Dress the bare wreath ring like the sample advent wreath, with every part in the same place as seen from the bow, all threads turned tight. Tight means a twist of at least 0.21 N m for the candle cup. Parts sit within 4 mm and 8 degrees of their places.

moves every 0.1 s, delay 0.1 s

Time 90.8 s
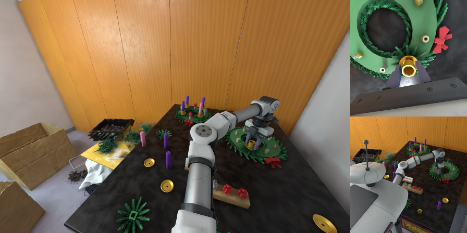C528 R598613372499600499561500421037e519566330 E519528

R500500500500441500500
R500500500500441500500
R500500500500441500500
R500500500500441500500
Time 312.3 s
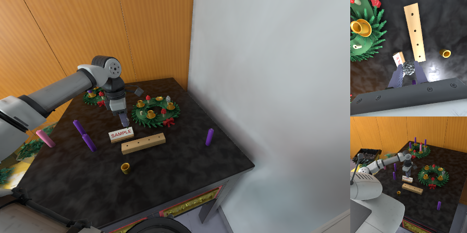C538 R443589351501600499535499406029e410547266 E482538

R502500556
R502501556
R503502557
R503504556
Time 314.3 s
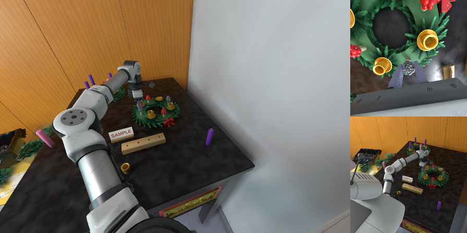C538 R445605398500600499535500406029e432558309 E482538

hold
R500502500
hold
hold
R500500500500500500512
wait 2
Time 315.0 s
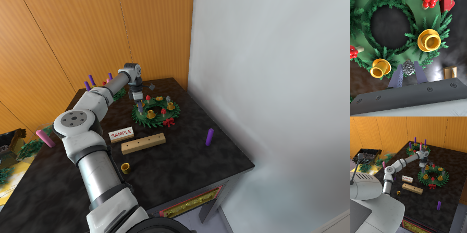C538 R445607398500600499535500406029e432559309 E482538

hold
hold
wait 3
R500488500
R498475498
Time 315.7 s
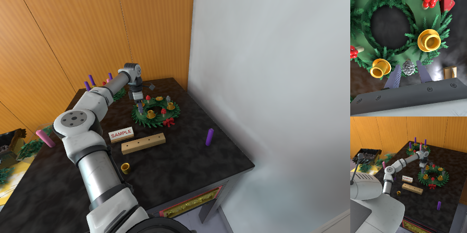C538 R445607398500600499535499406041e432559309 E482538

R493465490500499500500
R486465480500498500500
R478472468500498500500
R473482461500497500500
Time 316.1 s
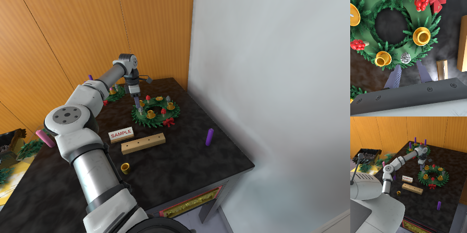C538 R442595394500600499536500407041e431553306 E482538

R471490457499497500500
R471493457499497500500
R470495457499497500500
R470496456500497500500
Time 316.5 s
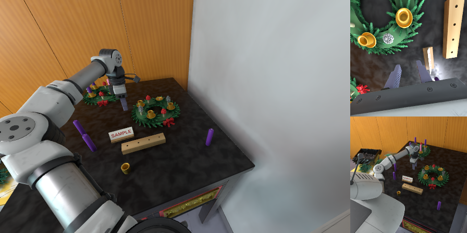C538 R431590377499600499540500408041e419549290 E482538

R470496456500497500500
R470495456499497499500
R470495457499497499500
R471496457499497500500
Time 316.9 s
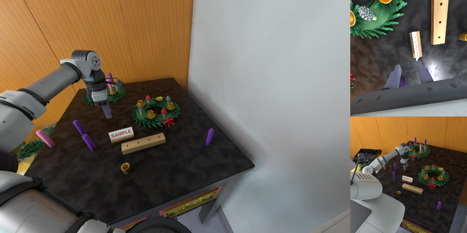C538 R418588359500600500544500410041e411548271 E482538

R471498457499497500500
R472500460500498500500
R478505468500498500500
R485508479499498500500
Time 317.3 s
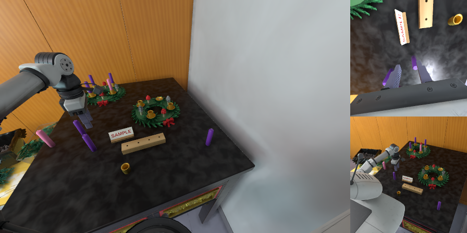C538 R406587342500600499547500412041e407548254 E482538

R493506490
hold
hold
R500500500
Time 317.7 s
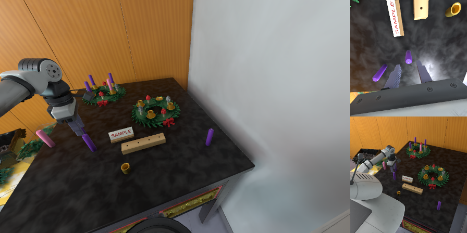C538 R402589336500600499549499413041e406550249 E482538

R500502500
R500509500501500500500
R500518500e498505494
R500525500
R500527500
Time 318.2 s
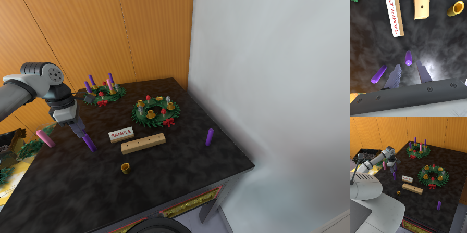C538 R402592336500600500549500413041e406551248 E482538

R500525500
R500520500
R500511500
hold
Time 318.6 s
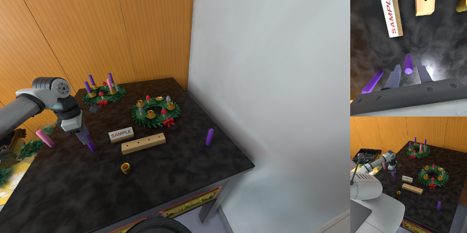C538 R402602336500600499549499413041e404555246 E482538

hold
R500500500500500499477
hold
hold
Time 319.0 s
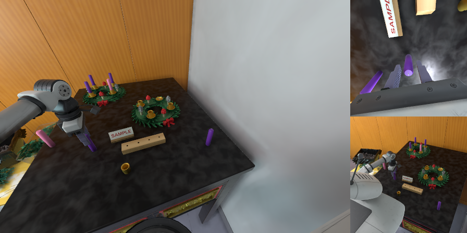C538 R402603336501600500549499413034e404556246 E482538

hold
hold
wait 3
R500486500
R501470501
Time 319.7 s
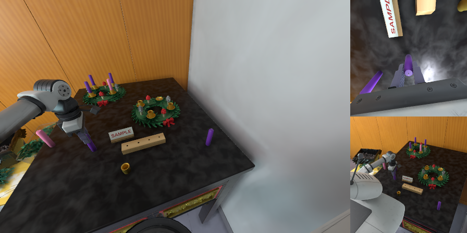C538 R402603336501600500549499413021e404556246 E482538

R505455504
R511451509
R522456519500502500500
R532468529500505500500
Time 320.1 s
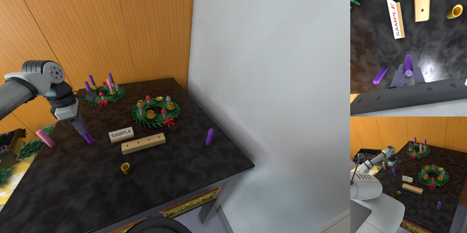C538 R404588338501600500549499413021e407548250 E482538

R540483536500506500500
R543494538500506500500
R543499539500506500500
R544500539500506500500
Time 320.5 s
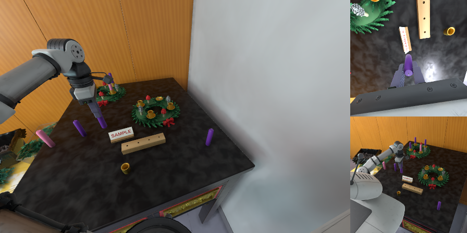C538 R419579351501600499542499409021e411543264 E482538

R544500539501505500500
R544500539501505500500
R543500539501506500500
R544500539500506500500
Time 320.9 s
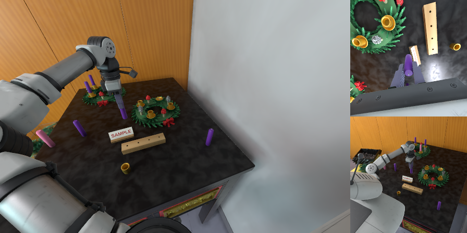C538 R439579369501600499534499406021e421543287 E482538

R543501539500505500500
R541503537501504500500
R533508529501504500500
R523511520501504500500
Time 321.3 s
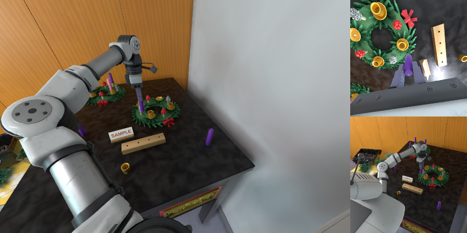C538 R455579383500600499528499404021e430543300 E482538

R511508510
R503503503
hold
hold
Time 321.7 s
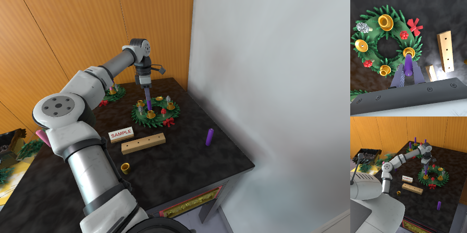C538 R461582388500600500525500403021e434545305 E482538

R499505500
R499510500499500500500
R499511499
R500510500
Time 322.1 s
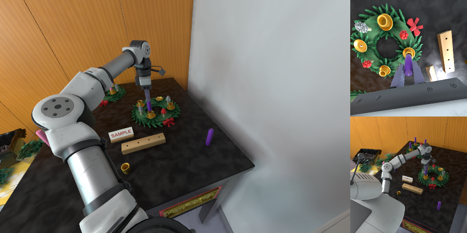C538 R461584388500600499525499403021e433546305 E482538

R500510500
R500510500
R500510500
R500509500
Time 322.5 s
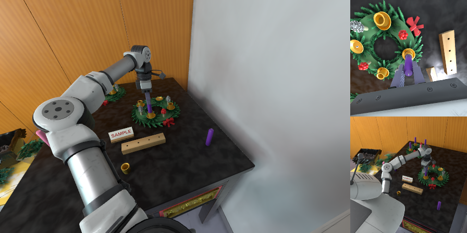C538 R461589388500600499525499403021e432548305 E482538

hold
hold
R500500500
hold
R500500500500500500511
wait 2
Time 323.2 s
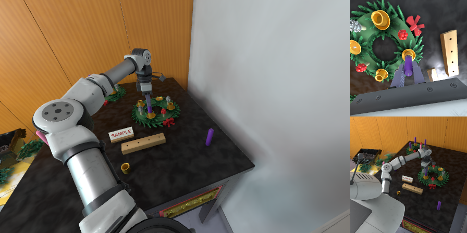C538 R461591388500600499525499403021e432549305 E482538

hold
hold
hold
hold
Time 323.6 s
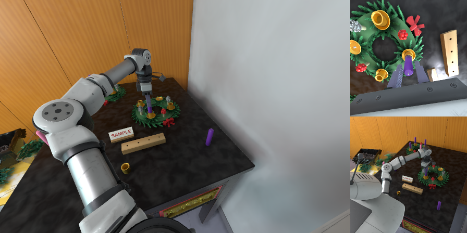C538 R461591388500600499525499403032e432549305 E482538

hold
hold
hold
hold
R499488499500500500518
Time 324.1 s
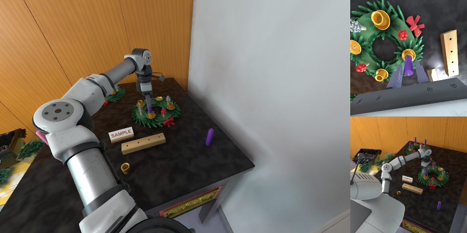C538 R461591388500600499525499403032e432549305 E482538

R496477496500498500500
R486480483500490500500
R474493469500481500500
R467505459500474500500
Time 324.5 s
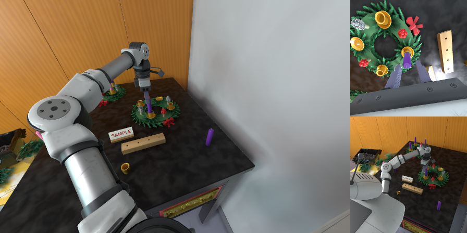C538 R457585384500600499533499406050e428545298 E482538

R470510455500472500500
R477513451499471500500e470503453
R485513448499471500500e473505452
R492514447500473500500
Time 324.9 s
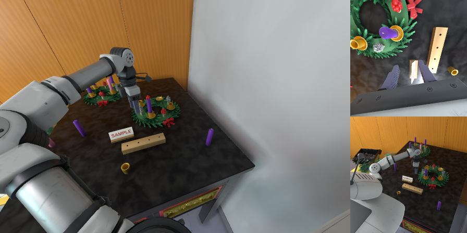C538 R447588367500600499564499423050e418544283 E482538

R497514446500475500500e481505452
R501513445499476500500e482511455
R503513446499477500500e486509454
R505513446499477500500
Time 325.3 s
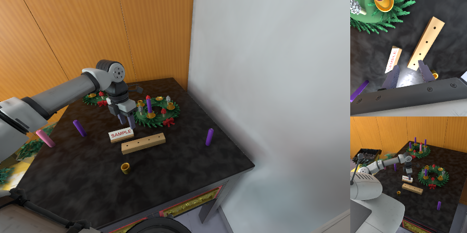C538 R445594342500600499589500455050e408548258 E482538

R506514445500476500500
R506515446500477500500e496508452
R505516450499479500500e494518457
R504517462499481499500e497516467
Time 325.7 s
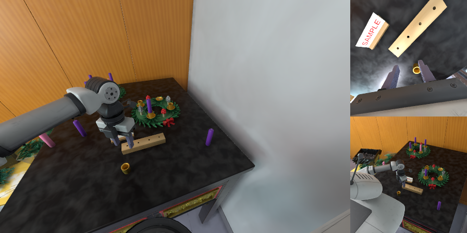C538 R447600320500600500599500486050e406551238 E482538

R503517474499484499500
R502511487500490500500
hold
hold
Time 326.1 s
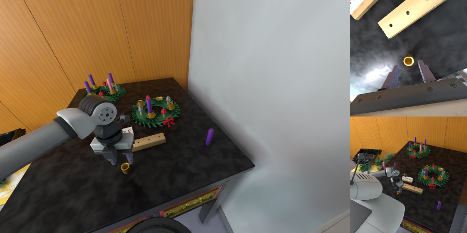C538 R448605310500600499600500505050e406552231 E482538

hold
hold
R499513500
R499525500500500499500
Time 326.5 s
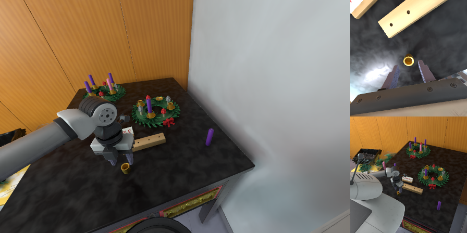C538 R448605311500600500600500505050e406552231 E482538

R500530500
R500526500
R500516500500501500500
hold
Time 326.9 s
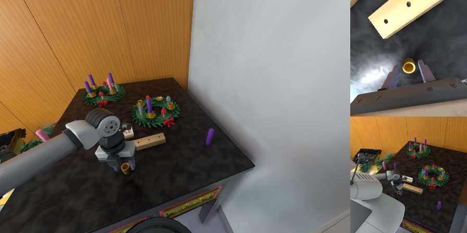C538 R448615310501600499600499505050e405557231 E482538

hold
R500500500500500500476
hold
hold
hold
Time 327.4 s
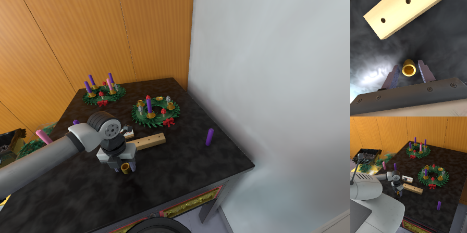C538 R448617311501600499600499505048e405557232 E482538

hold
hold
hold
R500500500500500500496
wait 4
R500486500
R500471500
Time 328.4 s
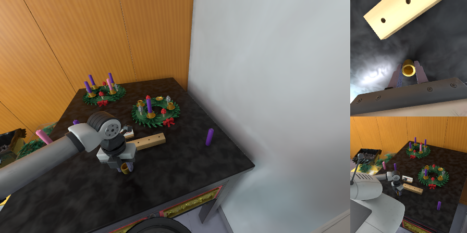C538 R448617311501600499600499505030e405557232 E482538

R501456501
R503449504500499500500
R508450513500497500500
R515458522500494500500e507475528
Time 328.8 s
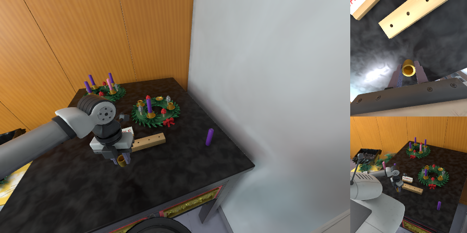C538 R449601311501600500600499505030e407551232 E482538

R522471532500488500500e503485544
R526483539500484500500e501496556
R530493544500482500500e504498561
R531498546500482500500e508500562
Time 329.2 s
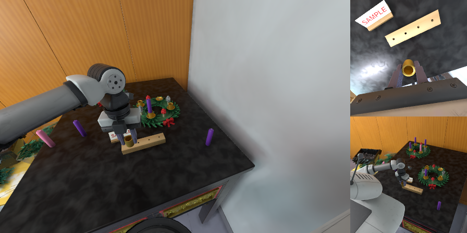C538 R456588323501600499598499520030e409544248 E482538

R532500547501482500500e512501560
R532500548501482499500e515505559
R532500549501482499500e520505557
R531500549501483500500e525500552
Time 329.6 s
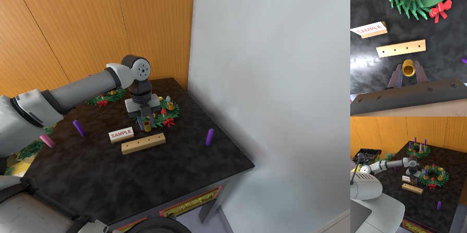C538 R471588345501600499588500548030e416545279 E482538

R528500550501483500500
R523500552501482500500
R515500553501481500500
R508500554501481500500
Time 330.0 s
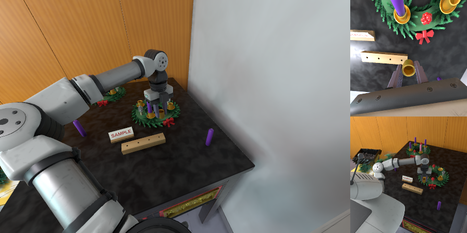C538 R482588366501600499573500568030e429543298 E482538

R497500554500481500500
R487501554500482500500
R476501553501484500500
R470503550501485500500
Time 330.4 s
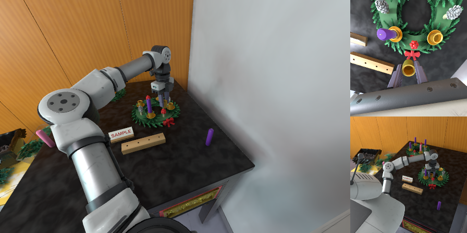C538 R482588385501600498555501583030e438544308 E482538

R467509546501485500500
R469517542501486500500
R478524529501491500500
R487525516
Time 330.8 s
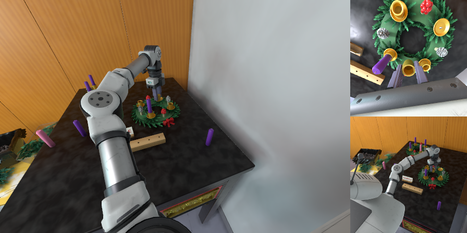C538 R469592406502600499535500594030e451552320 E482538

R493517506
hold
hold
R499500500
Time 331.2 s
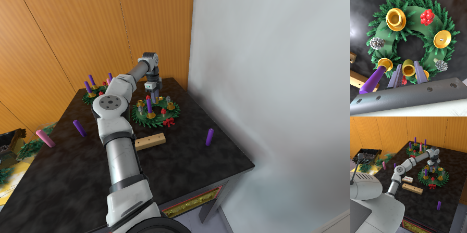C538 R467598408502600499534500594030e450554321 E482538

hold
B508497500
B523492500
B539486500
B549482499
